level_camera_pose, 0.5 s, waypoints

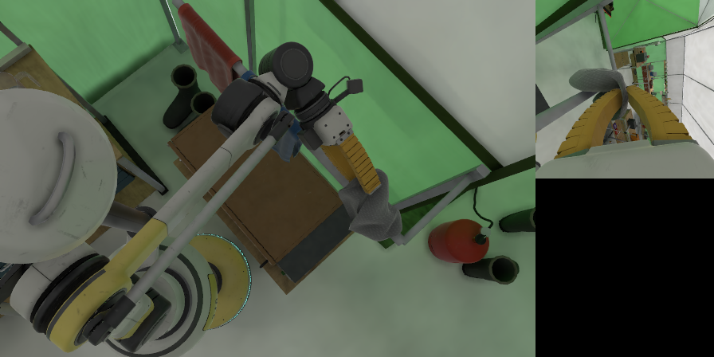R 192 712 132, 60 43 -67, 28 -90 -33, 4. Camera 2287, 1 98 20, 100 -1 0
R548678283560543433528410467004

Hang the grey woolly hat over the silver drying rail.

R542685289557551436534414461001
